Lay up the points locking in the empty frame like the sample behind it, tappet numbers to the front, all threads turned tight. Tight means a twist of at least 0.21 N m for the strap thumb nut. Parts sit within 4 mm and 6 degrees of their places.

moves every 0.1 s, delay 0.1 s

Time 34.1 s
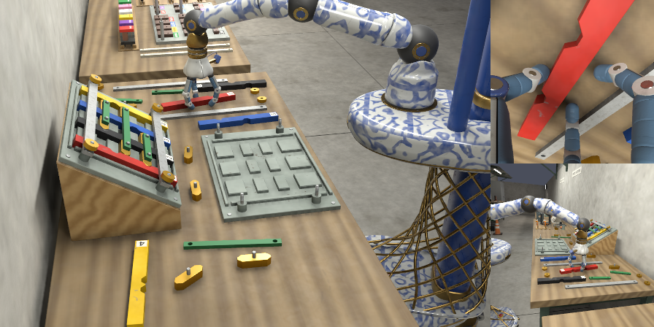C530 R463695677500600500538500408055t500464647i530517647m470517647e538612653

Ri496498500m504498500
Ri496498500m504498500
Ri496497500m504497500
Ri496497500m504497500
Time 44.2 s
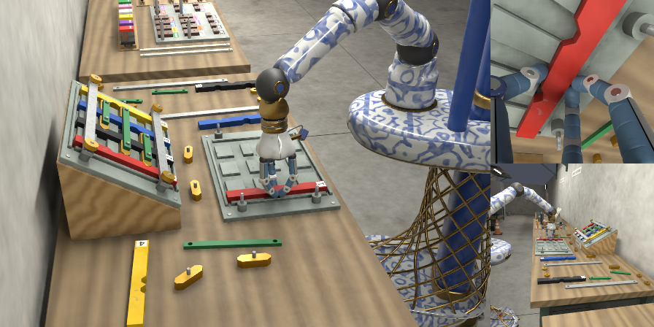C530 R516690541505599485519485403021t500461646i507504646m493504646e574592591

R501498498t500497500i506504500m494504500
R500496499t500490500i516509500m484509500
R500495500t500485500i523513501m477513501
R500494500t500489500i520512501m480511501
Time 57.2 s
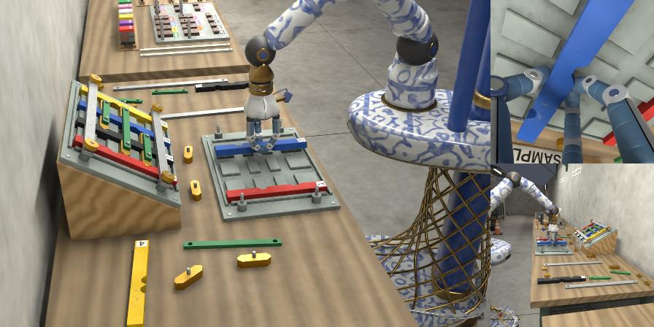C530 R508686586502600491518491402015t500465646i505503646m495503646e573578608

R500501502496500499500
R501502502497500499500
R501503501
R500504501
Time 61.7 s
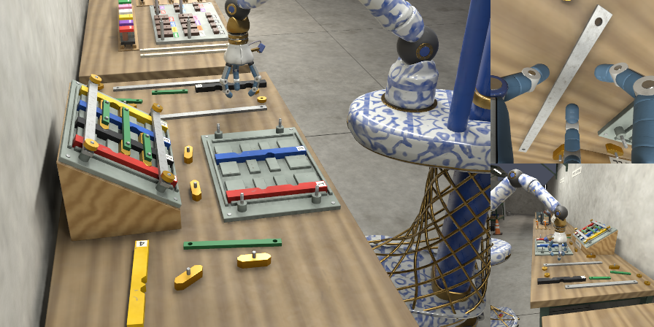C530 R493682676501600495519495402058t500463647i532518646m468518646e555581648

R489501562
R490504557502501501500e486522528
R491508549503501502500e488521523
R494509532e492516517
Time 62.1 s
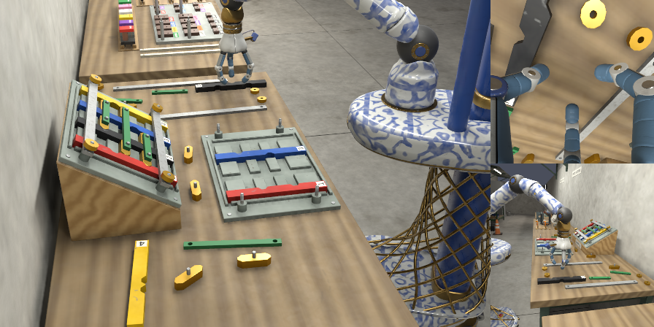C530 R489682699501600498518497402058t500463647i532518646m468518646e551588658

R497507518e496510510
R499503507
hold
hold
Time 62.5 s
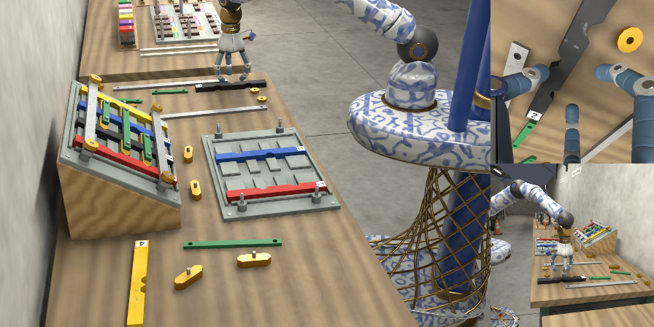C530 R487685709500600499518499402058t500463647i532518646m468518646e548593663

R500500499
hold
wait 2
R499500499
hold
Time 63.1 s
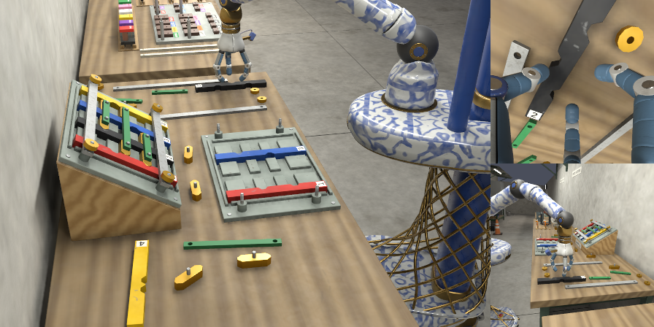C530 R487685708500600500518500402058t500463647i532518646m468518646e548593663

hold
hold
R501504500
R502508500
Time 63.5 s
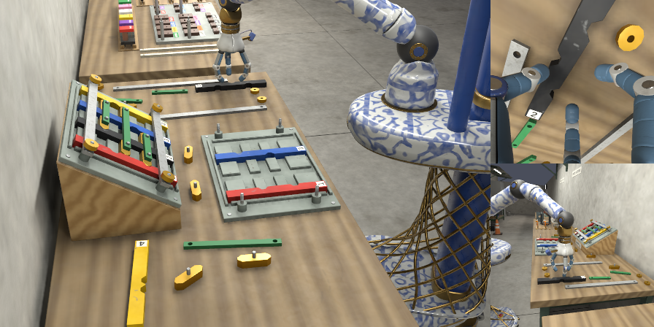C530 R487686708500600500518500402058t500463647i532518646m468518646e548593663

R502509501
R502510500
R501512500
R500513500
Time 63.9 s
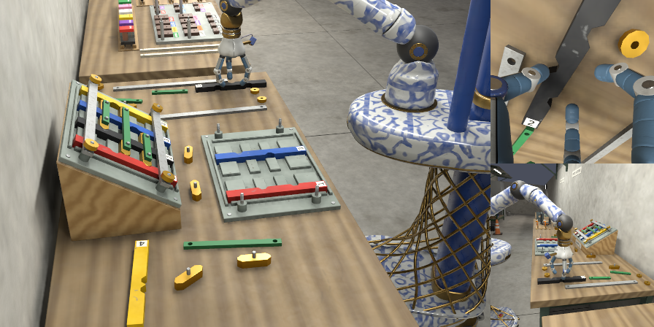C530 R488691708500600500518500402058t500463647i532518646m468518646e547595663

R500511500
R500509500
hold
hold
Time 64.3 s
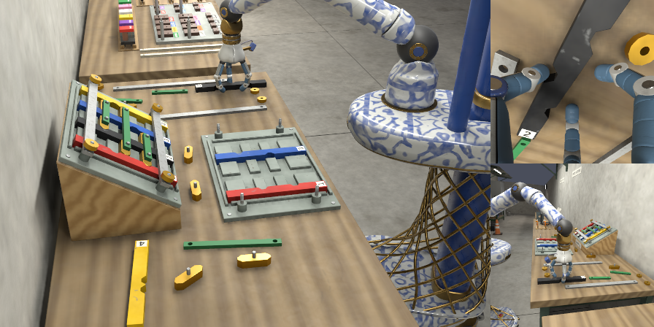C530 R488695708500600500518500402058t500463647i532518646m468518646e546597664

R501500500
Rt500505500i496498500m504498500
R500500500
Rt500505500i496498500m504498500
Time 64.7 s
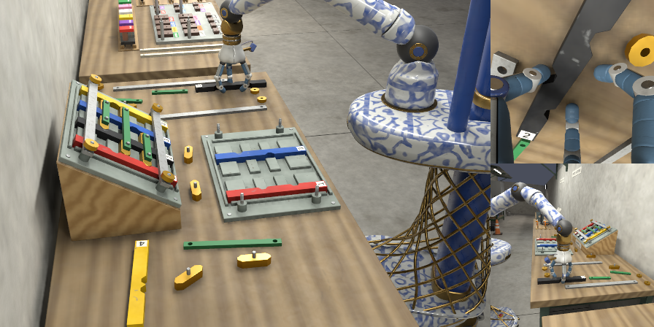C530 R488695708500600500518500402052t500466647i529517646m471517646e546596664

Rt500499500i496498500m504498500
Rt500499500i496498500m504498500
Ri496498500m504498500
Ri497498500m504498500
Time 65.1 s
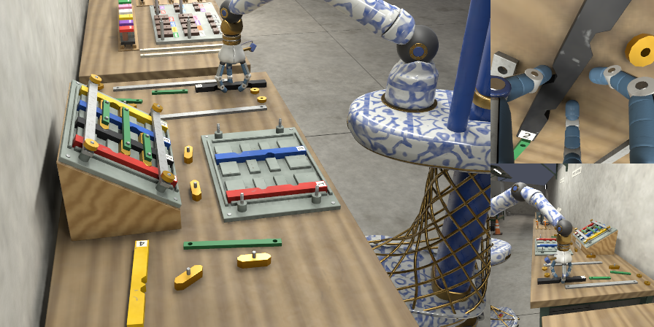C530 R488695708500600500518500402045t500465647i525515646m475515646e546597664

Ri497498500m504498500
Ri497498500m504498500
Ri497498500m504497500
Ri497498500m504497500
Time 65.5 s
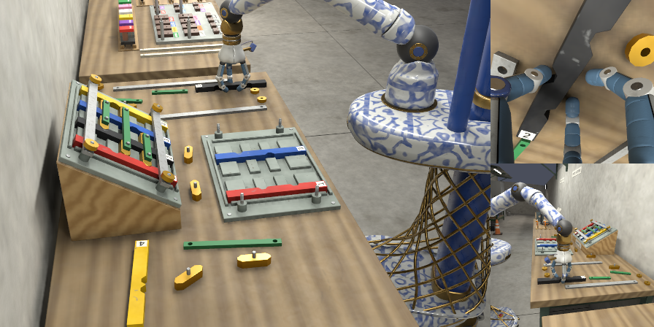C530 R488695708500600500518500402039t500465647i521512646m480512646e546597664

Ri497498500m504497500
Ri496498500m504498500
Ri496498500m504498500
Ri496498500m504498500
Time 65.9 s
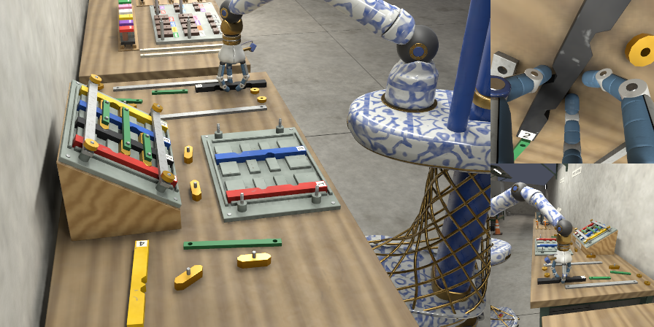C530 R488695708500600500518500402032t500465647i517510646m484509647e546597664

Ri496498500m504498500
Ri496498500m504498500
Ri496498500m504497500
Ri496497500m504497500
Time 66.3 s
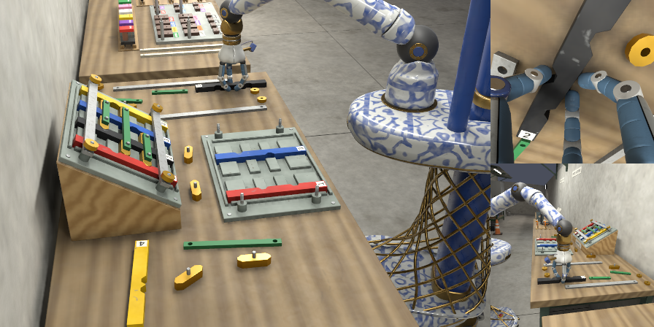C530 R488695708500600500518500402026t500465647i513508646m489507647e546597664

Ri496497500m505497500
Ri496497500m505498500
Ri496498500m505497500
Ri496498500
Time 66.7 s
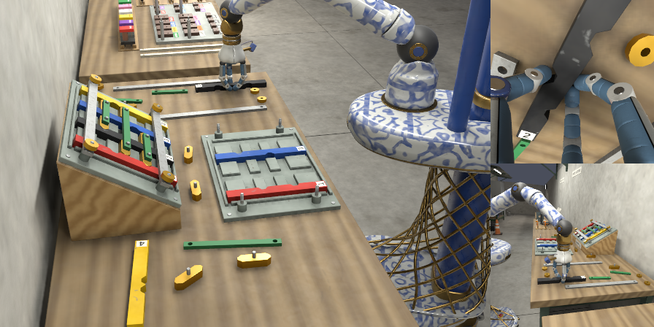C530 R488695708500600500518500402018t500465647i509505647m494504647e546597664

Ri495497500
Rt500506498i493496496m508496495
Rt500517494i482490486m520489485
Rt500526490i472485475m530484474
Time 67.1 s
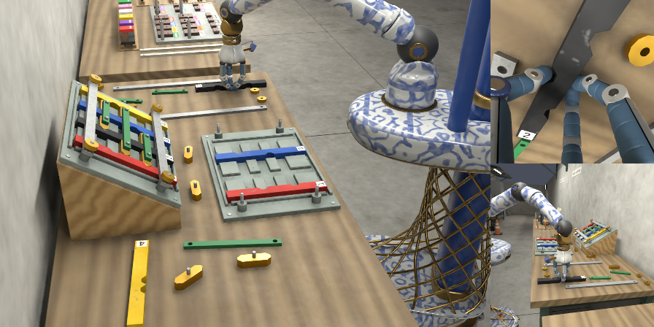C530 R488695708500600500518500402013t500468646i506502646m495502647e546597664

R500499500500499500500
Rt500523490i472485475m531484472
hold
Rt500523489i471484474m532483471
